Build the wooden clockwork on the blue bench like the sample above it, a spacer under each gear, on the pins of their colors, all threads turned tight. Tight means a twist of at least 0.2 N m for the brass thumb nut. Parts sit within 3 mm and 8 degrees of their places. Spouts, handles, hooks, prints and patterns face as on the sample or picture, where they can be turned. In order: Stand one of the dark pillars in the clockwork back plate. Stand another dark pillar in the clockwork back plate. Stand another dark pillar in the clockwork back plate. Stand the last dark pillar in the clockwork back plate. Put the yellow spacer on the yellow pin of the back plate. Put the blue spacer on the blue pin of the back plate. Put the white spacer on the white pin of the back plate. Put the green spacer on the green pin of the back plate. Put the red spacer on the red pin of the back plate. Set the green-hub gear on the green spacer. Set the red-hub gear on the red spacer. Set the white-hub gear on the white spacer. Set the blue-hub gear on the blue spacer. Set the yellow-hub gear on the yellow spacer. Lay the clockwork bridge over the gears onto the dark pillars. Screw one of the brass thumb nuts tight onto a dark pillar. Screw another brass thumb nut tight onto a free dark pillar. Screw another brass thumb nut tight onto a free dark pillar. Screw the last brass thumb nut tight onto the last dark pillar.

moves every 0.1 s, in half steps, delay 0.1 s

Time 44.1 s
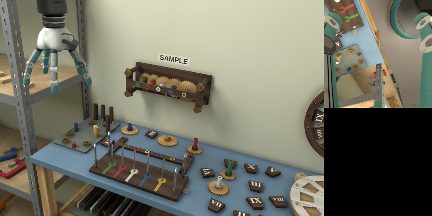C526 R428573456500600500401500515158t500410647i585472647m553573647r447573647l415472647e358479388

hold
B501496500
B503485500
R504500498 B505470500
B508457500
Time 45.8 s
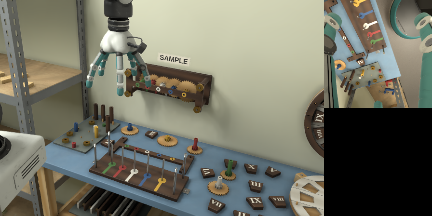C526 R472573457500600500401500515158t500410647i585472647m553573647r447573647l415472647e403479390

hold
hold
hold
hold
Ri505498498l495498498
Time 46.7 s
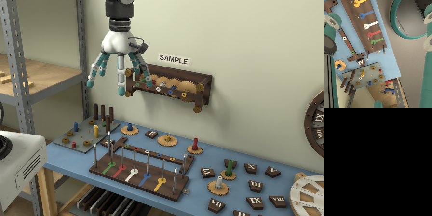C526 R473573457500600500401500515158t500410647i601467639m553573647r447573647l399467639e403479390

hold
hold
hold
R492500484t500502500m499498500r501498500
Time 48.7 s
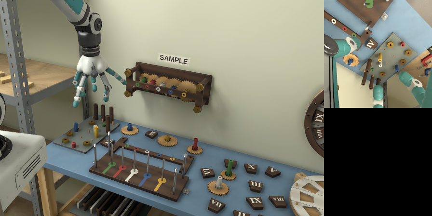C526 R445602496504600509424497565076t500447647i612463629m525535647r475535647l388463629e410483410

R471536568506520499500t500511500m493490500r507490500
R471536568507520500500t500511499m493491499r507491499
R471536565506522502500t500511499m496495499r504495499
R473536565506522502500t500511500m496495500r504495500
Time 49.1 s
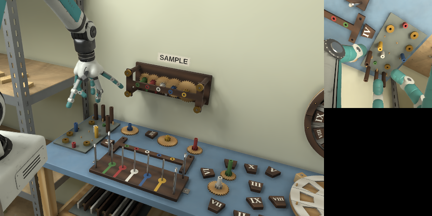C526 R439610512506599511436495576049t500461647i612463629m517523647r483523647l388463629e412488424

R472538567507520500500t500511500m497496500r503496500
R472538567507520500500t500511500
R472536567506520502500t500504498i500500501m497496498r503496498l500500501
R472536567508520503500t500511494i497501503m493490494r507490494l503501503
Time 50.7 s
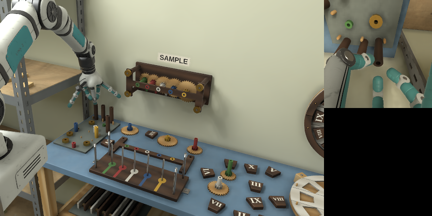C526 R430638565509598519470485594029t500477647i613464629m513518647r487518647l387464629e412527465

hold
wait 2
R502496497
hold
hold
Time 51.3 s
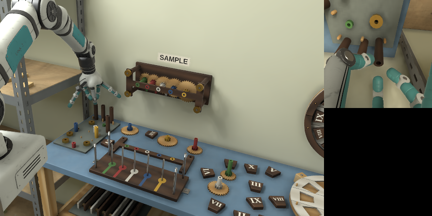C526 R430638565509598519470485594029t500477647i613464629m513518647r487518647l387464629e412527465

hold
R503514502502502501500
R505532506
R505538506
R505532504t500502500m499498500r501498500
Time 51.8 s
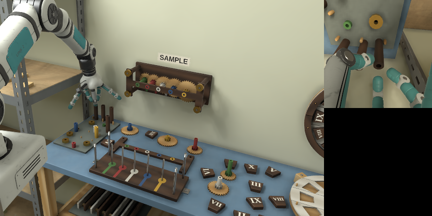C526 R431642566508598519471484594029t500477647i613464629m513518647r487518647l387464629e412530466

R503518500t500505500m497496500r503496500
R501506498t500505500m497496500
R501500498t500505500m496495500r504496500
Rt500505500m496495500r504496500
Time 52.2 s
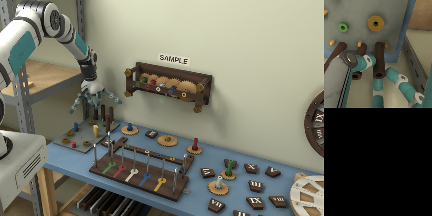C526 R431647567508598519471484594022t500481647i613464629m511515647r489515647l387464629e413533468

Rt500505500m496495500r503495500
Rt500503498m498497498r502497498
Rt500509494i496501504m494492494r505492494l504501504
R501498496t500516490i494502505m491488491r509488491l506502505
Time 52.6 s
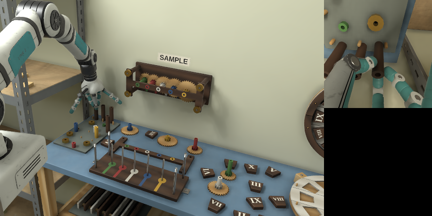C526 R431647567508598519470484594016t500484648i613464629m509513648r490513648l387464629e413533468

R501486496t500517489i494502505m491487490r509488491l506502505
R499476494i494502505l506502505
R499474494i494502505m492487491r508489492l506502505
R499480494t500516490i494502505l506502505
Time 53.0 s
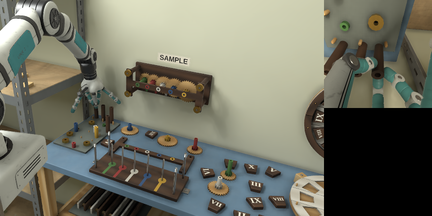C526 R431644567508598519471484594014t500485646i606466635m508512646r492512646l394466635e413531467

R501488496i494502504l506502504
Ri495502504l505502504
hold
Ri497501502m493487492l503501502
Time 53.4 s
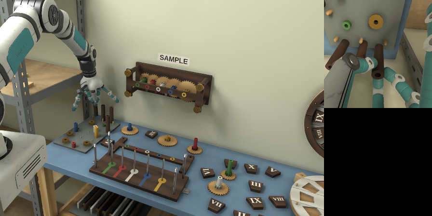C526 R431642566508598519470484594014t500485646i599468640m508512646r492512646l401468640e412530466

R499496494i501499499r507489493l499499499
R493486477
R484472455
R481458433
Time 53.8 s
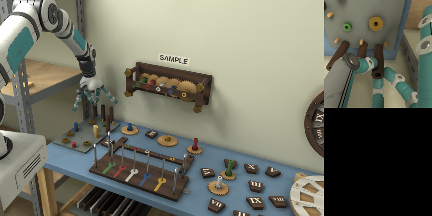C526 R430641564508598519471484594014t500485646i596469642m508512646r492512646l404469642e412527465

R484454415
R501458406499502502500
R524464403
R546472407497504500500
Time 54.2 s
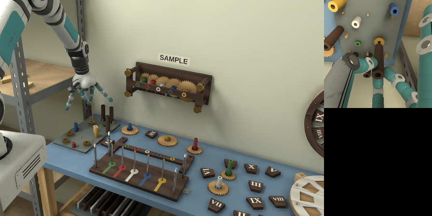C526 R427632547508598520471483594014t500485646i597468642m508512646r492512646l403468642e410510454

R561480413497504500500
R570486418497504500500
R572488419499504502500
R572488419499504502500m493486491
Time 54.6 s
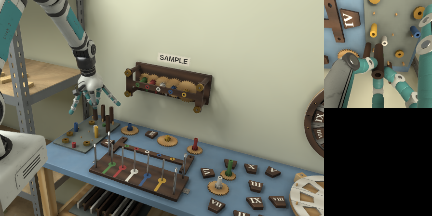C526 R439628528509598519474484595014t500485646i597468642m508512646r492512646l403468642e415499441

R572488419497504500500
R572488419497506500500
R573488420497506500500
R572488419497506500500
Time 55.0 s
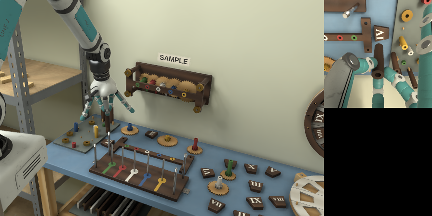C526 R455625510508598517477485596014t500485646i597468642m509512646r492512646l403468642e420493431

R572488419498506499500
R570488420498506499500
R570488420497508500500
R572488419497508500500
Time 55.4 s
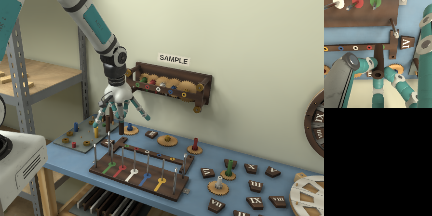C526 R470623494508598516481486597014t500485646i597468642m509512646r492512646l403468642e425490422

R572488419497508500500
R570488420497510500500
R570488420496510499500
R570488420496510499500
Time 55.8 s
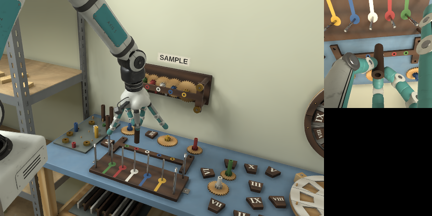C526 R488621474508599514488487598014t500485646i597468642m509512646r492512646l403468642e429488415

R570488420497510500500
R572488419497510500500
R569488419496510499500
R568490424496510499500t500517490m494486491r506489493
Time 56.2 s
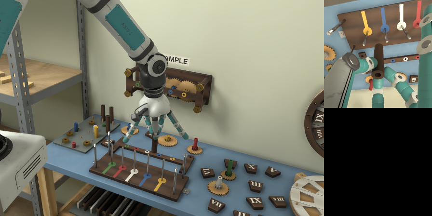C526 R504618457509599511496489599014t500485646i597468642m509512646r492512646l403468642e434489409

R564492428496510499500
R548496443498510499500
R531500463498508499500
R514500481
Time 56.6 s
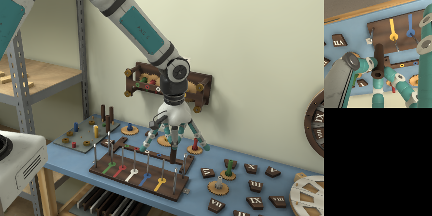C526 R518617441509599509503491600014t500485646i597468642m509511646r492512646l403468642e440490404

hold
hold
hold
hold
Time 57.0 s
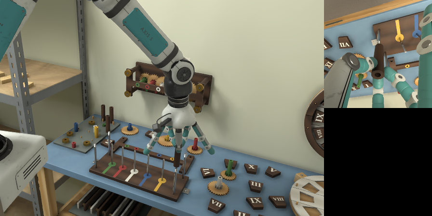C526 R520617439510599508505492600014t500485646i597468642m509511646r492512646l403468642e441490404

hold
R497500500
hold
R497498500
hold
Rr505489494
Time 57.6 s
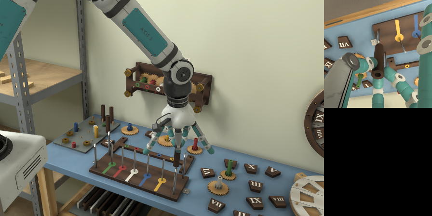C526 R519617439510599508505492600014t500485646i598468642m509511646r492512646l402468642e441490404

hold
R498500496
R499504494
R500506493
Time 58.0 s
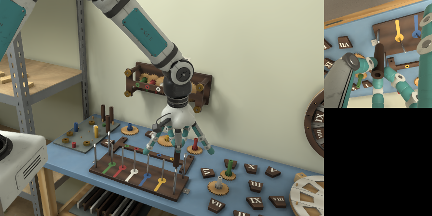C526 R519618439510599508505492600014t500485646i598468642m509511646r491512646l402468642e441490404

R499508494
R498510499
R498510499
R498508499
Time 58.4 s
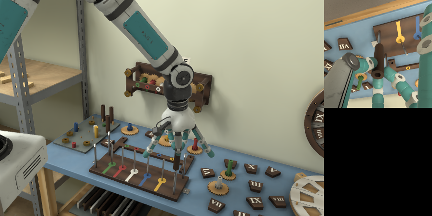C526 R520620439510599508505492600014t500485646i598468641m509511646r491512646l402468641e442491404

R498506499
hold
R498500499
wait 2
R497518500500500497500
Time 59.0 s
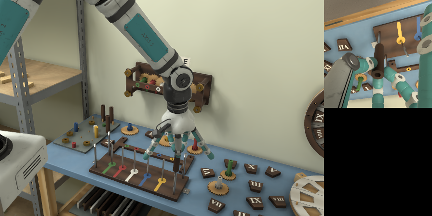C526 R520621438510599508505492600014t500485646i598468641m509511646r491512646l402468641e443492404

R497542500498500496500
R497560500
R498568499
R498568499t500518489m495486492
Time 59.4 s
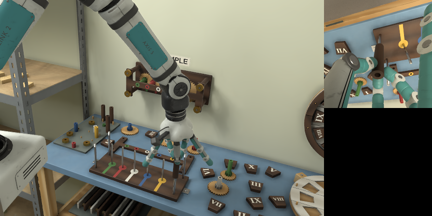C526 R519630439512599507505493600014t500485646i598468641m509511646r491512646l402468641e447495407

R498562499
R498548499
R498532499t500513492i501500499m496490494r504492495l499500499
R497514500t500505497m498496498r501497498
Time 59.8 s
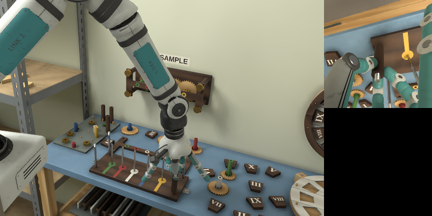C526 R520644439512599507505493600014t500485646i598468641m509511646r492512646l402468641e455501410

R497504500t500499500i501500500m500501500r499500500l499500500
R498498499r500501500
R497496498m501501500r500501500
Rt500500499r499501500
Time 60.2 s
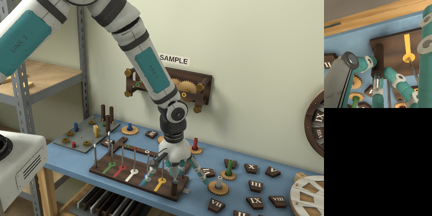C526 R520646439512599507505493600017t500482647i597469642m509513647r491513646l403469642e456502410

Rt500497500i500499500m502502500r498502500l500499500
Rt500494500i505498496m504505500r496505500l495498496
Ri509497493l491497493
Rt500498500i509497493l491497493
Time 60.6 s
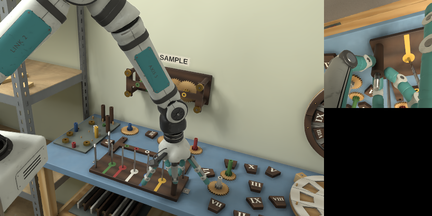C526 R519646439512599507505493600023t500479646i599467640m511515646r489515646l401467640e456502410

R498494499
R498474499i505499496m500501500l495499496
R495450504i504499496l496499496
R484430518500502500500i505499496l495499496
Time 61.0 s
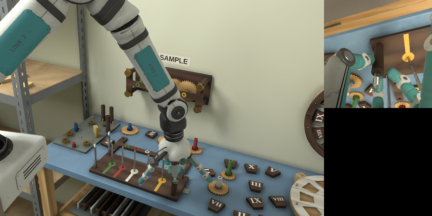C526 R519643439512599507505493600030t500477646i607465634m514518647r487518646l393465634e454501410

R469424534502504501500i505498495l495498495
R452446554502506501500
R440472573502508501500
R437492580503508502500i501500499l499500499
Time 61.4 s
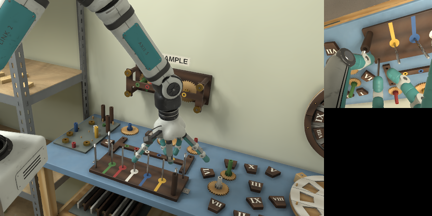C526 R513629446512599507508492599030t500477646i612463630m513519647r487518646l388463630e444493409

R434502581503508502500
R434504581503508502500
R434502581503508502500
R435504579505508504500
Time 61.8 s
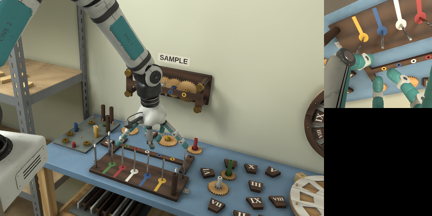C526 R499629464511599508514491599030t500477646i612463629m513519647r487518646l387463629e437492416

R435504579505508504500
R437504580503508502500
R437504580502506504500
R435504579502506504500
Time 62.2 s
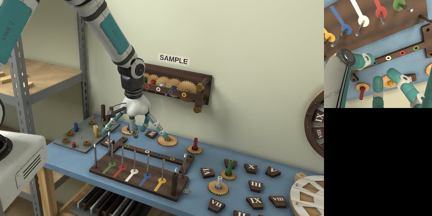C526 R484630483510599509521489597030t500477646i613463629m513519647r487518646l387463629e433494424

R435502579503508502500
R435502579503508502500
R435504579505508504500
R435504579505508504500
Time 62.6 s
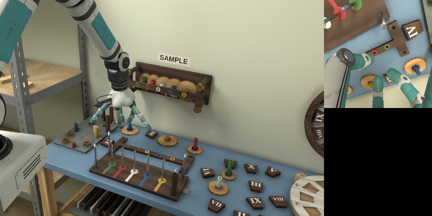C526 R470631501509599510527488596030t500477646i613463629m514519647r487518646l387463629e428497433

R435502579503508502500
R437502580503508502500
R438504581503508502500
R444508583503506502500
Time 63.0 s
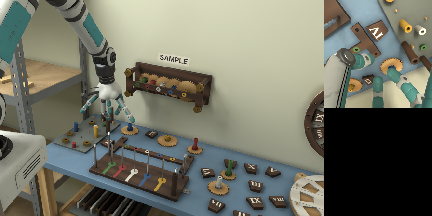C526 R455632519508599511533487593030t500477646i613463629m513519647r487518646l387463629e422502442

R456510587503506502500
R476514592503506502500
R495520596503504502500
R516524592
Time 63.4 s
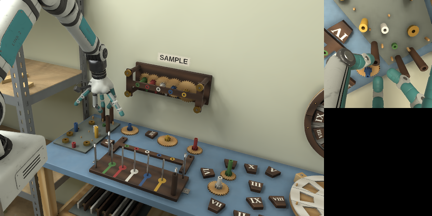C526 R445635539507599512538486591030t500477646i613463629m514519647r487518646l387463629e419512453

R528522582502500501500
R527516561
R520512540
R511504518
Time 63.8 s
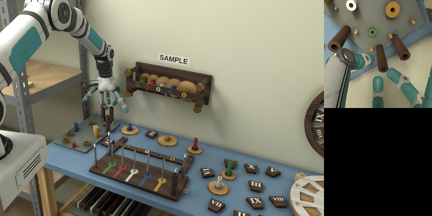C526 R449640558506599512539487591030t500477646i613463629m514519647r487518646l387463629e422528464

hold
hold
hold
hold
